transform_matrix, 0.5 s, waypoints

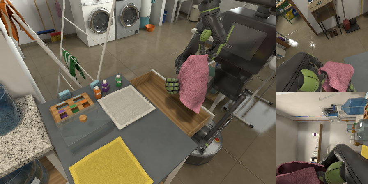R 516 -36 1081, 45 58 68, 79 -61 0, 0, tips 15 35 125, 21 50 126, 4 48 126, -12 46 122, -28 49 109. L 478 2 1213, 14 -14 -98, 27 -95 17, 0, tips 22 -52 118, 21 -68 125, 5 -43 123, -13 -50 121, -28 -52 109. Base. Camera 982 231 1495, -48 -53 -70, -78 62 6
right matrix: -0.415 0.792 0.448 0.516 -0.541 -0.611 0.578 -0.036 0.732 -0.002 0.681 1.081; gripper: 0.000; thumb: 0.015 0.035 0.125; index: 0.021 0.050 0.126; middle: 0.004 0.048 0.126; ring: -0.012 0.046 0.122; little: -0.028 0.049 0.109
left matrix: 0.953 0.268 0.142 0.478 0.287 -0.948 -0.140 0.002 0.097 0.174 -0.980 1.213; gripper: 0.000; thumb: 0.022 -0.052 0.118; index: 0.021 -0.068 0.125; middle: 0.005 -0.043 0.123; ring: -0.013 -0.050 0.121; little: -0.028 -0.052 0.109
base: 0.000 0.000 0.000

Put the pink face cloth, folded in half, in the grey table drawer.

right thumb: 0.020 0.076 0.103; index: 0.018 0.028 0.115; middle: 0.005 0.037 0.119
left matrix: 0.953 0.269 0.142 0.478 0.288 -0.947 -0.139 0.002 0.097 0.174 -0.980 1.213; thumb: 0.020 -0.067 0.109; index: 0.020 -0.053 0.120; middle: 0.005 -0.037 0.119; little: -0.028 -0.053 0.109
